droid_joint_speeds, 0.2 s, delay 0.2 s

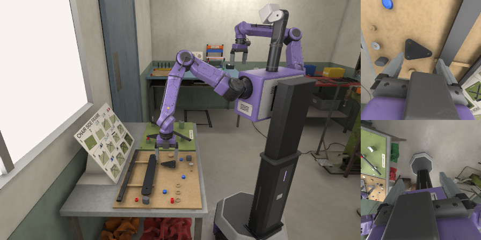R joints 151 24 72 99 3 -114 105, 356 -37 464, 0 0 -100, 0 -100 0, 94. L joints 129 35 -69 116 84 -46 27, 113 609 61, 1 0 -100, 48 88 0, 88. Torso joints 777. Base. Camera -743 992 702, 80 -43 -41, -47 -88 1

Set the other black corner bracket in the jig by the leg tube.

[0.00, 0.00, 0.00, 0.00, 0.00, 0.00, 0.00, 0.00, 0.00, 0.04, 0.00, -0.02, 0.01, 0.01, -0.04, 0.07, 0.000, 0.000, 0.000, 0.00]
